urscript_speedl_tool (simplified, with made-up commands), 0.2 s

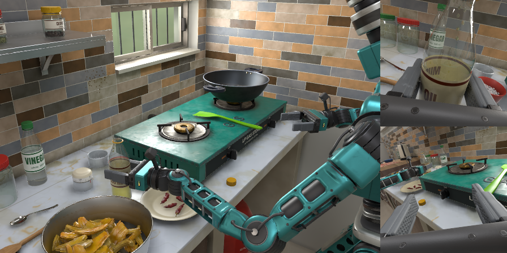R 370 468 1173, -98 0 -18, -18 -1 98, 89. L -221 527 920, -93 0 36, 36 0 93, 64. Camera 1428, 0 39 92, 100 -1 0

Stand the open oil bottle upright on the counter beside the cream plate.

right: speedl(in_tool([0.000, 0.000, 0.000, 0.00, 0.00, 0.00]), a=5)
right: rq_move(14)
left: speedl(in_tool([-0.002, -0.003, 0.001, 0.00, 0.00, 0.00]), a=5)
left: rq_move(16)
